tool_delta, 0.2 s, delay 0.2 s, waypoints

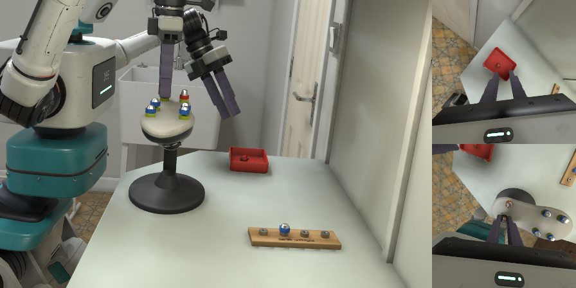R -97 228 1186, -1 100 0, 18 0 -98, 17. L 62 310 1383, 49 86 -14, 62 -45 -64, 30. Base. Camera 450, 2 28 96, 100 -8 0

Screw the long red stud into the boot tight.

R501499500500500598494 L500500501500500501500 B500500500
